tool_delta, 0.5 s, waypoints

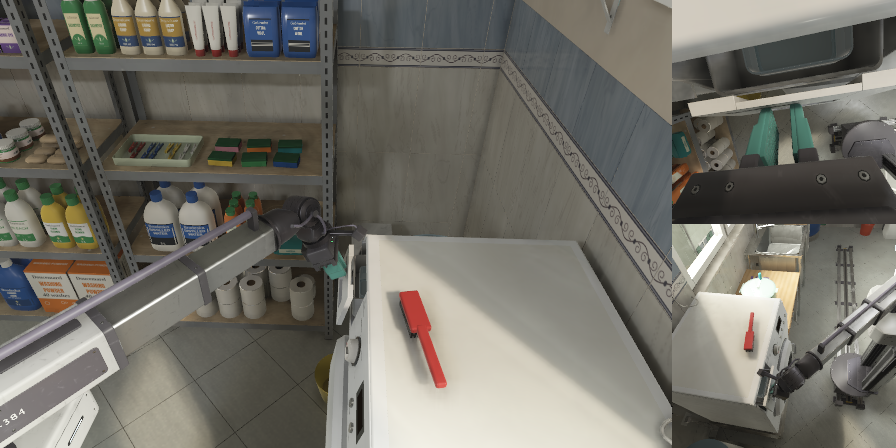R 6 761 811, 42 91 -2, -4 0 -100, 17. Base. Camera 1869, 0 61 79, 100 0 0

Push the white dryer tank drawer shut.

R528499512500501500499 B500500500
